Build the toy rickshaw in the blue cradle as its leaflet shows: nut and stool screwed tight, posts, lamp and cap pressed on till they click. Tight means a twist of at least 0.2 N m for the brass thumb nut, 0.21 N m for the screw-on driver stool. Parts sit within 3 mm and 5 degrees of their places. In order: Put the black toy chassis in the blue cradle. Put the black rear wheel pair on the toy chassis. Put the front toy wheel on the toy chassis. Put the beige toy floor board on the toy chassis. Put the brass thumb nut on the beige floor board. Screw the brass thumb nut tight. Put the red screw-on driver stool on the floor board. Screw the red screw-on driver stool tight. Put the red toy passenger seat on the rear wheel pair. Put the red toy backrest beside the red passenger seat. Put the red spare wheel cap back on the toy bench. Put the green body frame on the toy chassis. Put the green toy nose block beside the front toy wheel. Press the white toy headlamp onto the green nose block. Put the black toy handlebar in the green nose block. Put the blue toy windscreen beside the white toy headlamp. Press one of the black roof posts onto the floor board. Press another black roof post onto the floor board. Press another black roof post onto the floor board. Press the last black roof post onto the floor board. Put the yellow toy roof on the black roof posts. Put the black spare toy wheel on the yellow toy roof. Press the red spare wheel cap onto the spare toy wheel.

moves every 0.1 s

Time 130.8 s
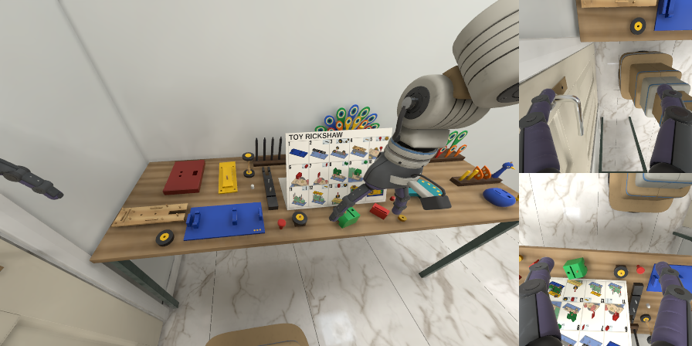C541 R558580306500600500401500489126t500426646i500574647e607505286 L389558301500600499599500510126t500575646i500426647e434488271 E493541

R500499499 L500499499
R500496499 L500496498
R500489499e499491500 L500489498e498491500
R500480498e499482500 L500480498e498483500
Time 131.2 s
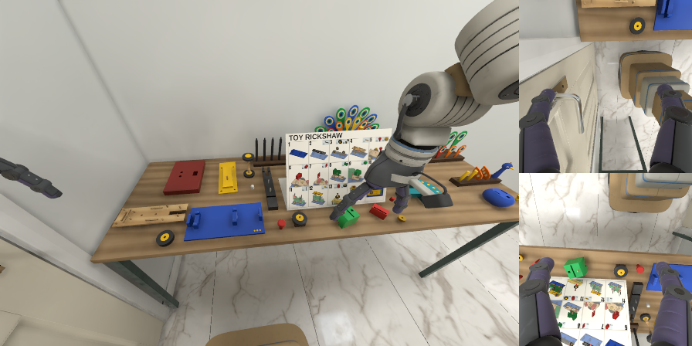C541 R558579306500600500401500489126t500426646i500574647e607506286 L389557301500600499599500510126t500575646i500426647e434489271 E493541

R499473498e498475499 L500473499e497477499
R499472498e498476499 L500473499e496477498
R500475499e498478500 L499476499e497478499
R500478499e499479501 L499478498e498479500
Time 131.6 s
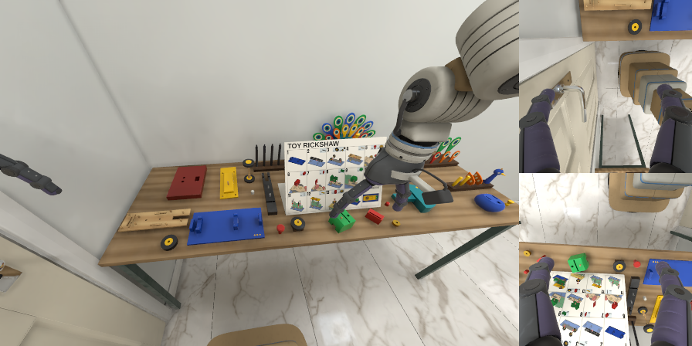C541 R558578307500600500401500489126t500426646i500574647e606505286 L389556302500600499599501511126t500575646i500426647e433489271 E493541

R500480499e499480502 L500480499e499480502
R500487499e499485503 L500488499e501485504
Le500494503
R500499499
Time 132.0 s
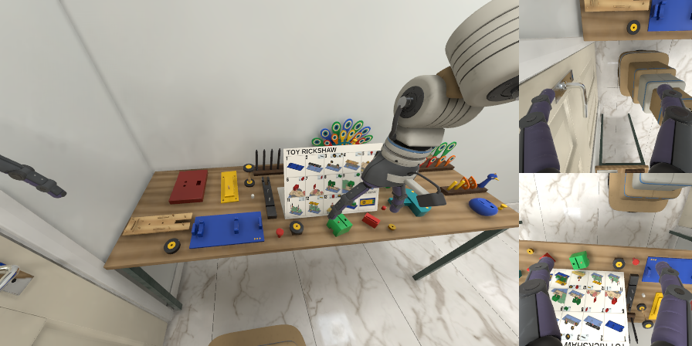C541 R558580307500600500401500489126t500426646i500574647e606505287 L389559303500600499599500510126t500575646i500426647e434489272 E493541

hold
L500497498
hold
B502498496
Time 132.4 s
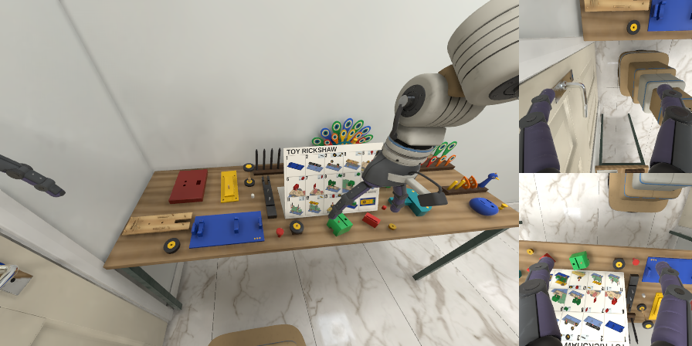C541 R558580307500600500401500489126t500426646i500574647e606505287 L389558303500600499599500511126t500575646i500426647e434488272 E493541

B510491484
B519481468
B528471453
R505501502 B533466443
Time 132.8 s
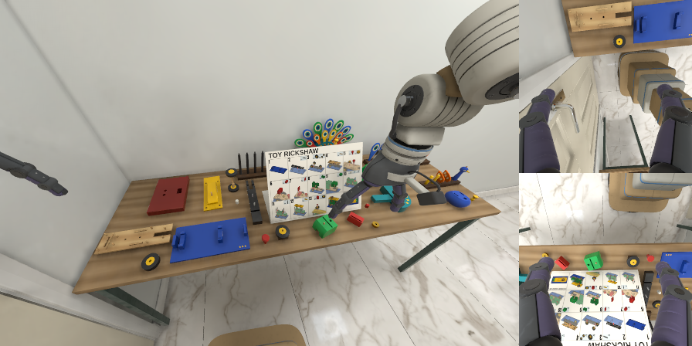C541 R559580308501600500401501489126t500426646i500574647e605505287 L390558304500600499599500510126t500575646i500426647e432489269 E493541

B535463439
B534464441
B530469448
B523477461
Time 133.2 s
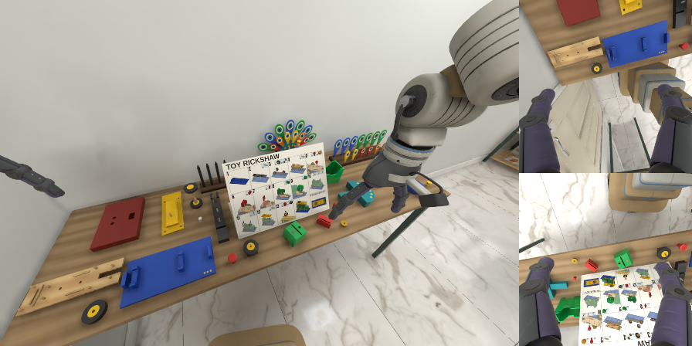C542 R558580307500600499401500489126t500426646i500574647e604505286 L389558302499600499599501510126t500575646i500426647e431488268 E493541

B513487477
hold
hold
hold
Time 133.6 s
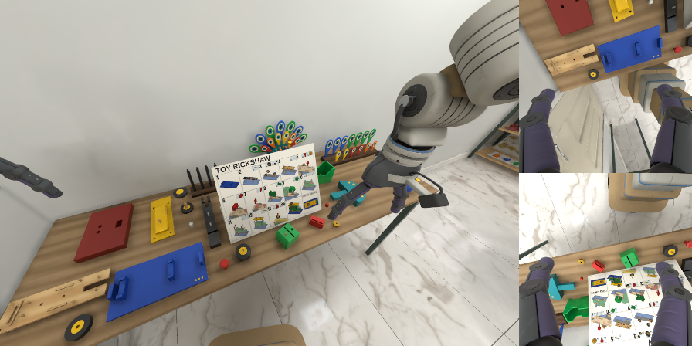C541 R557579307501600500401501489126t500426646i500574647e606504287 L389558302500600500599500511126t500575646i500426647e434488272 E493541

hold
hold
hold
hold
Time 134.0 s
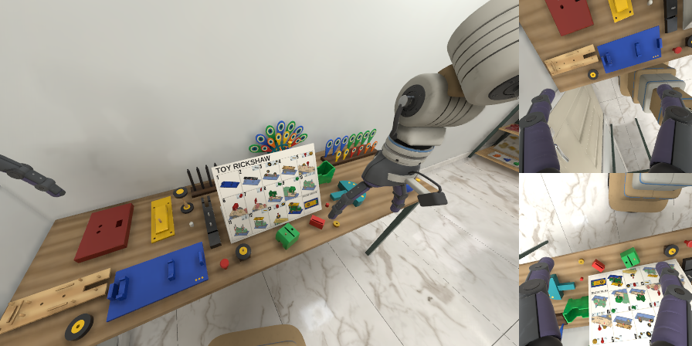C541 R558580307500600499401500489126t500426646i500574647e606505286 L389558303500600499599500510126t500575646i500426647e433488271 E493541

hold
hold
hold
L489500491495496505500t500495500i500505500e499500500
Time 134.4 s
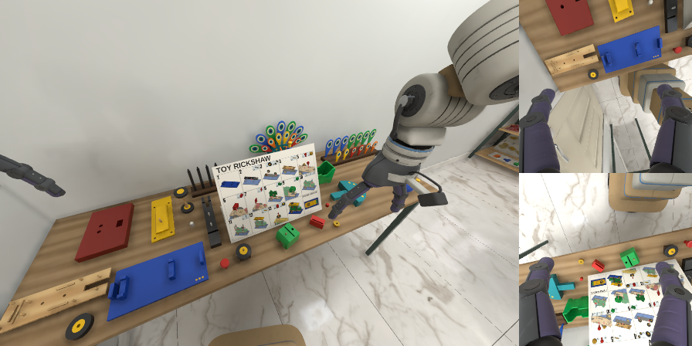C541 R558580307500600500401500489126t500426646i500574647e606505286 L389558302499600499599501511126t500574646i500426647e434488272 E493541

L477501484490492510500t500489500i500511500e501501501
L467500479485489516500t500488500i500512500e502504505
L460498476481487520500t500497501i500506502e504513513
L455491474477483526500t500485503i500524503
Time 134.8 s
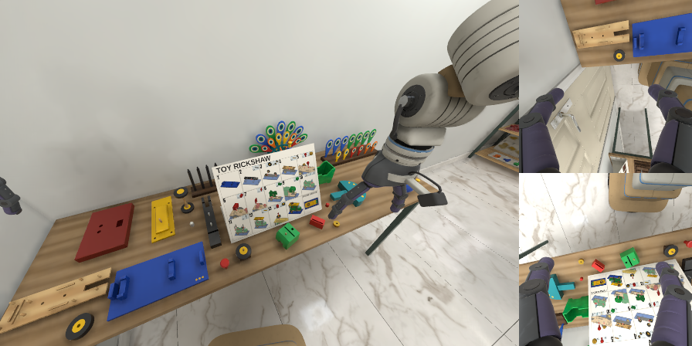C541 R558580307500600500401500489126t500426646i500574647e606505287 L374558294479595475593527524110t500564647i500438648e434490273 E493541

L452483473475481532500t500495499i500509499
L456474476475480536500t500494498
L463466480477481539500t500497498i500503498
L472459486479482542500t500494499i500509499
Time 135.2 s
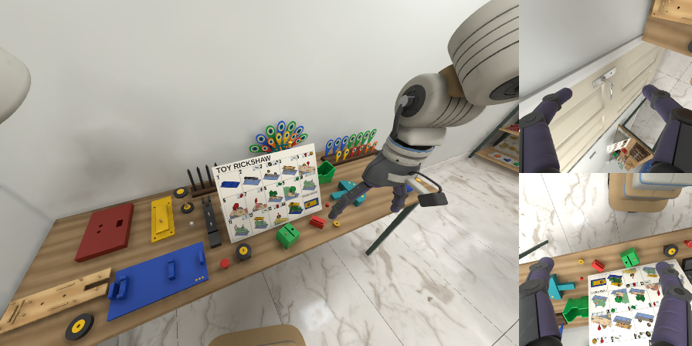C541 R558580307500600500401500489126t500426646i500574647e606505286 L356546284451563440559575530087t500554646i500450647e437505284 E493541

L481455492481483544500t500492500i500511500
L491452500484485547500t500491500i500510500
L500453507487488548500t500491500i500505500
L510456514490491549500t500493500i500504500
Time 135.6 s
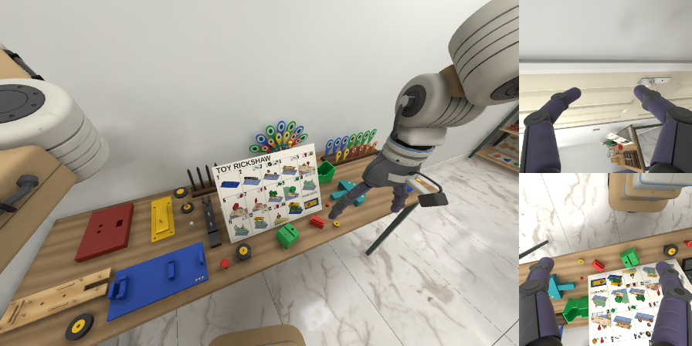C541 R558580307500600500401500489126t500426646i500574647e606505286 L353526285441513421496598520066t500543646i500461647e439525292 E493541

L517459518493493551500t500494500i500502500
L523465520497497550500t500494499i500516497
L527470521500501550500t500497500i500501500
L531474521503506550500
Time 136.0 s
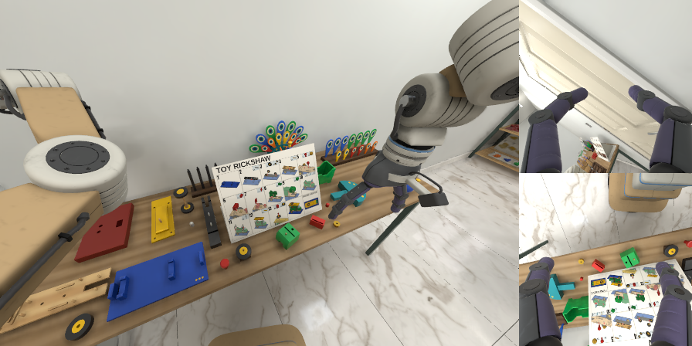C541 R558580307500600500401500489126t500426646i500574647e606505286 L363512293448474419434573519053t500538646i500468646e438542294 E493541

L532476520505509550500
L530477516507512547500i500496500
L527478512509514546500
L522479508509515547500
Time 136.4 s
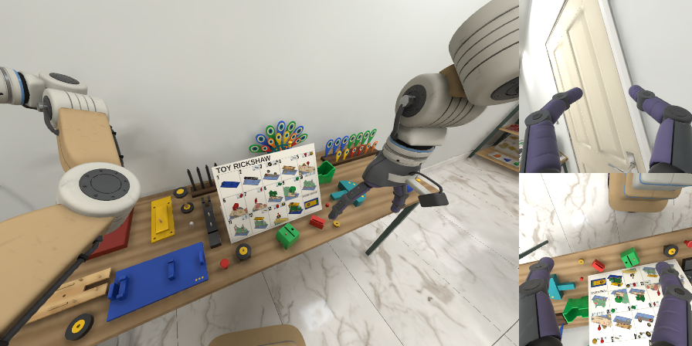C541 R558580307500600500401500489126t500426646i500574647e606505286 L375502300458454422410515540059t500538646i500463647e437553294 E493541

L516480503507514546500
L511482499505513547500
L509482497503513548500
L507484497500514549500
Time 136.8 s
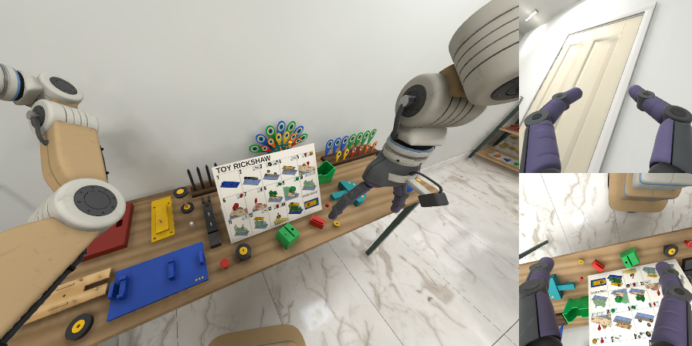C541 R558580307500600500401500489126t500426646i500574647e607505286 L380495301478439424429456555059t500538646i500462646e426560293 E493541

L507487497497514548500
L508490498493514548500
L508492499490514545500
L509496501486515544500
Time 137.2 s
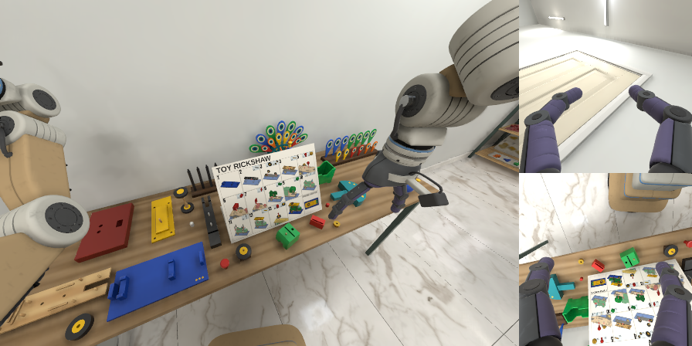C541 R558580307500600500401500489126t500426646i500574647e607505286 L384491301507428431482431570059t500538646i500462646e409565289 E493541

L510499503483515543500
L510503505479515542500
L509507507475516541500
L509512508472516538500
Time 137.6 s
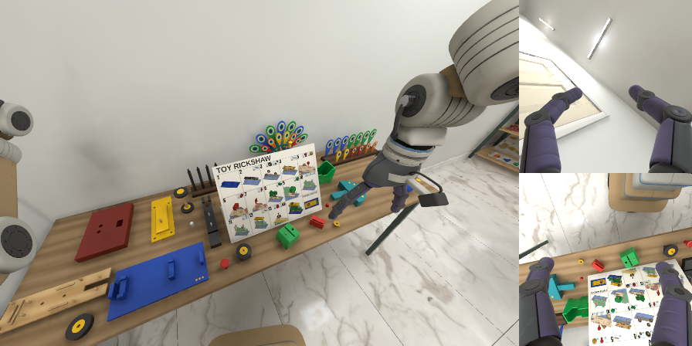C541 R558580307500600500401500489126t500426646i500574647e607505286 L389493304537423448534459585059t500538646i500462646e391567280 E493541

L508517509469515536500
L508522510466515533500
L506527511463515531500
L505532511461515528500
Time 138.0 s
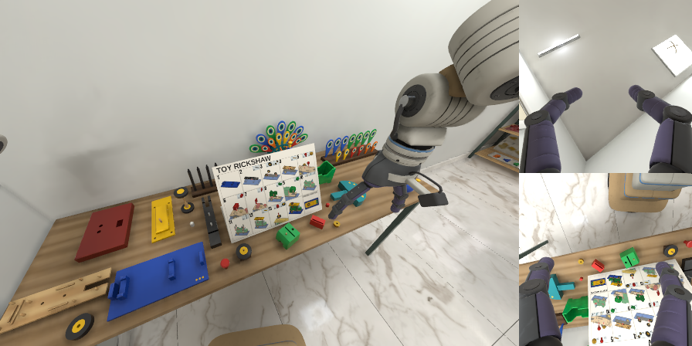C541 R558580307500600500401500489126t500426646i500574647e607505286 L392503310563427473558521578059t500538646i500462646e377567268 E493541

L504536510459514525500
L504540509458513521500
L505545508457513518500
L508549508458514515500
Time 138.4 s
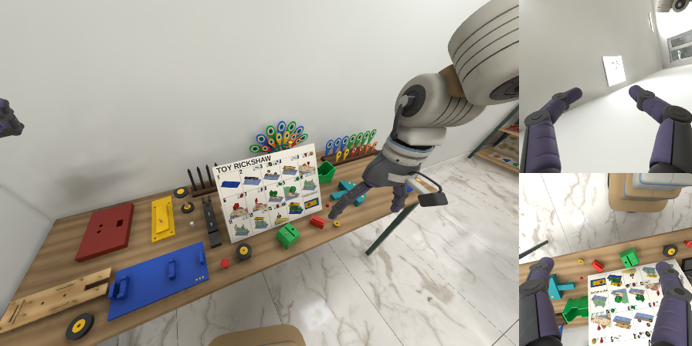C541 R558580307500600500401500489126t500426646i500574647e607505286 L394522315580439499557574536059t500538646i500462646e367564256 E493541

L513554508457515513500
L524560508457516512500
L535563507457517512500
L546562504458518515500
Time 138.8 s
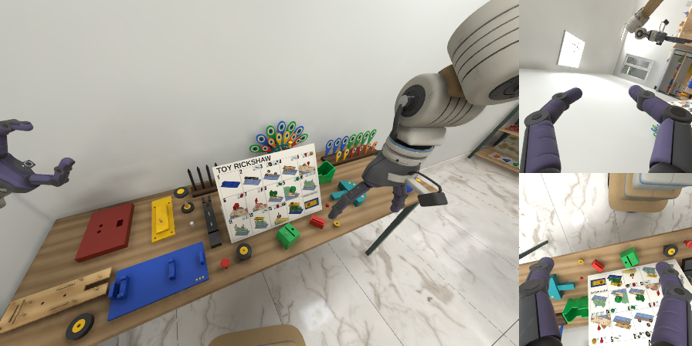C541 R558580307501600500401501489126t500426646i500574647e607505287 L405548319590458511544586473059t500538646i500462646e365563251 E493541

L554559501459518520500
L560553496465517527500
L563549491470516534500
L559543487479514540500
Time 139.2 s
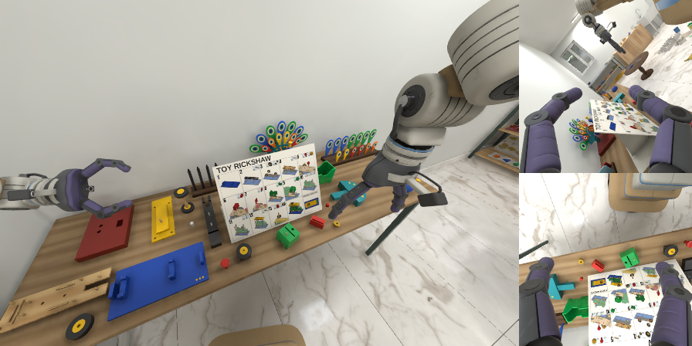C541 R558580307501600500401501489126t500426646i500574647e607505286 L429571317600499499500570429059t500538646i500462646e365557256 E493541

L550538485488513545500
L537533486498511549500
L523526490507510549500
L509518497515509549500e517454523
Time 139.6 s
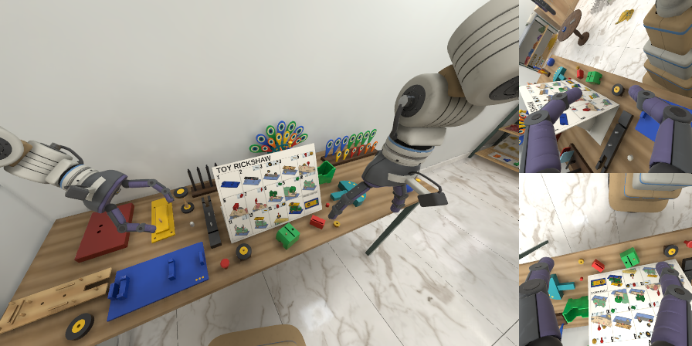C541 R558580307501600500401501489126t500426646i500574647e607505286 L441586311579560486448553433059t500538646i500462646e369543265 E493541

L497509504520508547500e518446517
L487498511524506544500e520438509
L482489515527506540500e522441504
L481482516525506534500e522449500
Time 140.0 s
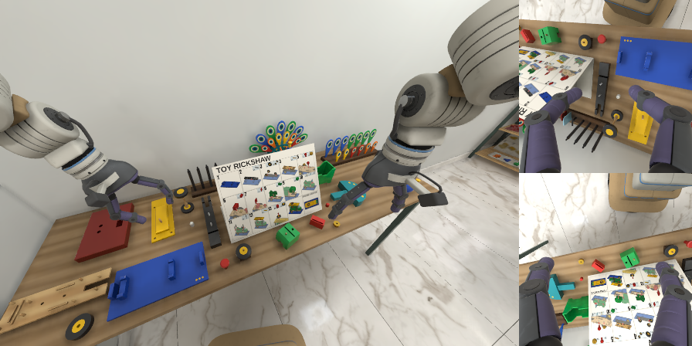C541 R558580307501600500401500489126t500426646i500574647e606505286 L434587317531595509417532455059t500538646i500462646e376521269 E493541

L483480514521505527500e520458498
L486481512516503520500e517466496
L491485508512502514500e512478497
L495491504507502508500
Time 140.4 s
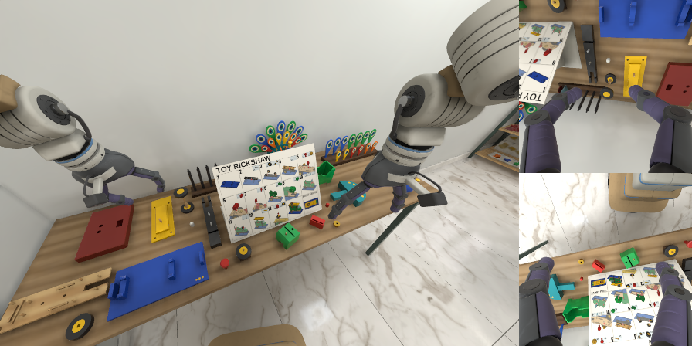C541 R558580307500600500401500489126t500426646i500574647e606505287 L428581323507595530408518464059t500538646i500462646e382507267 E493541

hold
hold
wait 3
L500498498
L501498497
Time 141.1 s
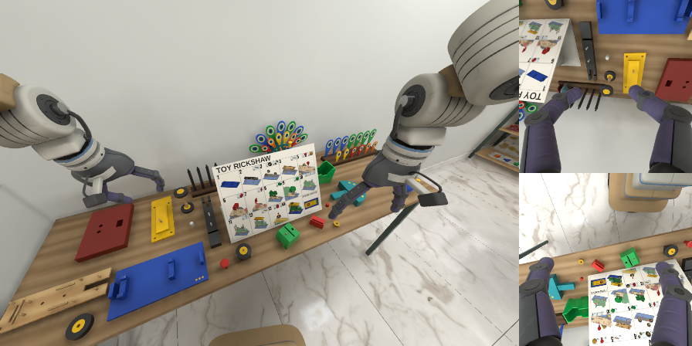C541 R558580307500600500401500489126t500426646i500574647e606505286 L428580323506595530408517465059t500538646i500462646e383506267 E493541

hold
hold
hold
R496499497500494500500e496495500 L502506502
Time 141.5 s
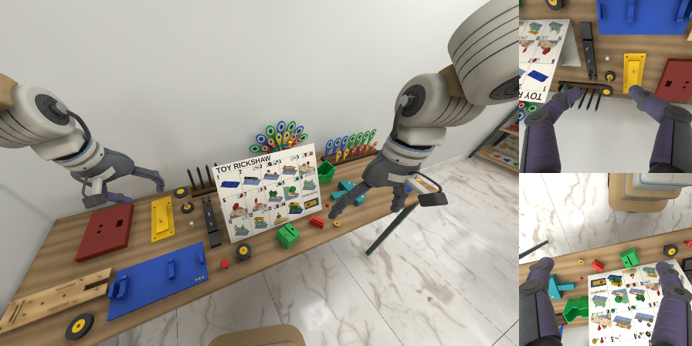C541 R558580307500600500401500489126t500426646i500574647e606505286 L428580322506595530408517465059t500538646i500462646e383506267 E493541

R492499495500487500500e492489498 L504515506
R485498492500476500500e487482495 L508528511
R480498490500467500500e482479494 L511537516
R477498488500461500500e480482497 L513545519
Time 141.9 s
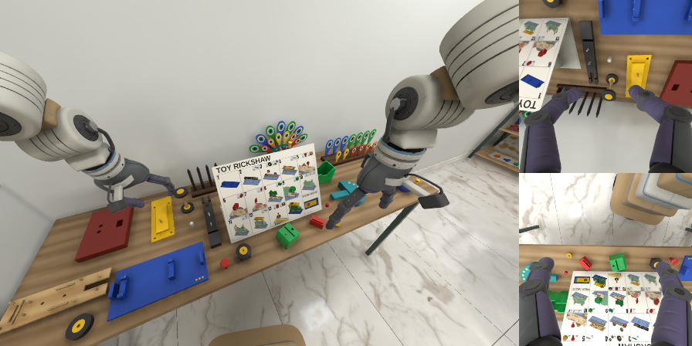C541 R552580305501600500408501460126t500426646i500574647e601498285 L431591327506595529408517465059t500538646i500462646e386511273 E493541

R475498488500459501500e480488502 L514548521
R475498488500458501500e481493505 L514550521
R475499487500458501500e480494505 L514549520
R475499487500458501500 L514549520
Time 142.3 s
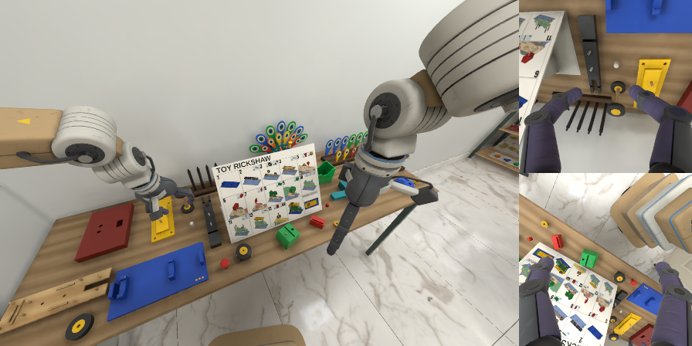C541 R542580300501600500446500416126t500426646i500574647e593494285 L437611336506595529408517465059t500538646i500462646e394523284 E493541

R475498487500458500500 L515550521
R476498487500459500500 L515550522
R478499488500463501500 L514548521
R483499491500471501500 L514547520e532536514
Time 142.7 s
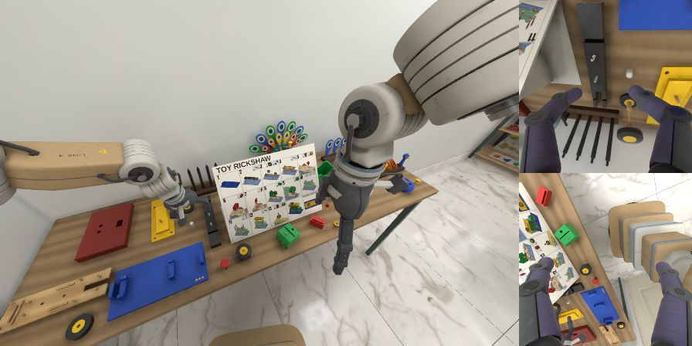C541 R532579296500600500501500400126t500426646i500574647e585492287 L443632345506595529408517465059t500538646i500462646e405538291 E493541

R488499494500480500500 L513544518t500501500
R494498496500491500500 L511532514
L507521509
R500499498500500501500 L504510504
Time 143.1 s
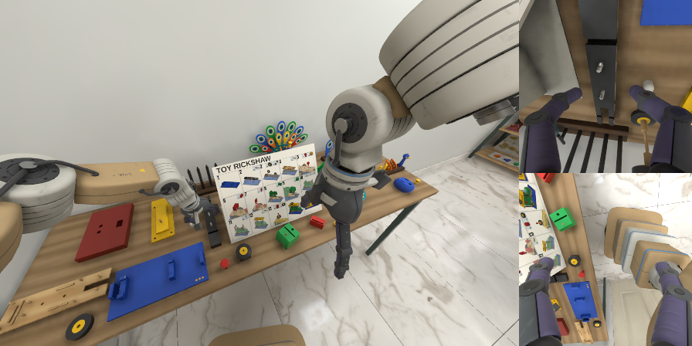C541 R529579295500600500519500402126t500426646i500574647e581491287 L448647351507595529408517465060t500539646i500462646e415549294 E493541

R501499499
hold
hold
hold
hold
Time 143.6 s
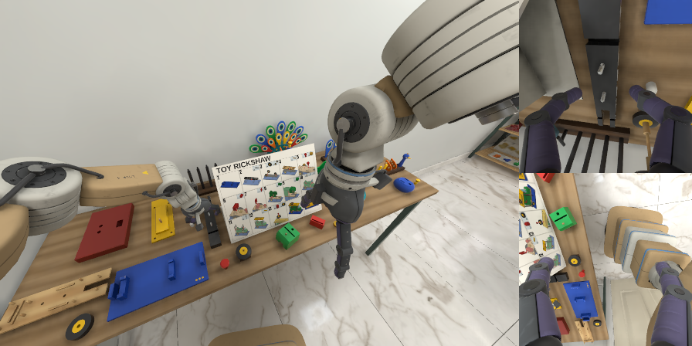C541 R529580295500600500519500402126t500426646i500574647e582492288 L448648351507595530408517465060t500539646i500462646e415550294 E493541

R500498498 L499498499
R500498497
hold
hold
hold
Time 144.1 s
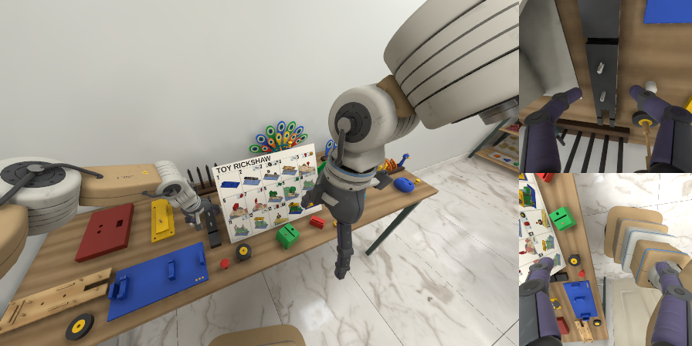C541 R529579294500600500519500402126t500426646i500574647e582491287 L448648351507595530408517465060t500539646i500462646e415550294 E493541

L501503499
L502507500
L503512500
L503514500
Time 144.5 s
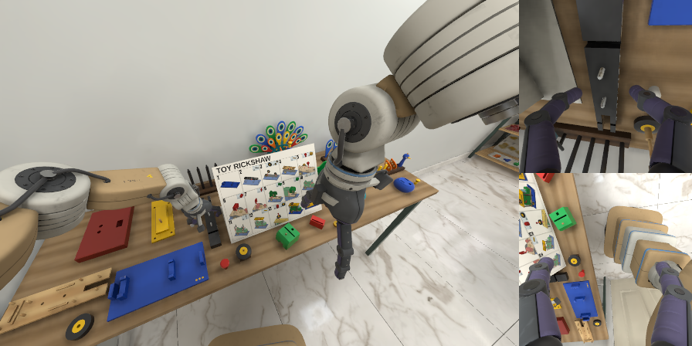C541 R529579294500600500519500402126t500426646i500574647e582491287 L449652352507595530408517465060t500539646i500462646e417552294 E493541

L502513501
L501510502501500500500
L501507502
L500505500
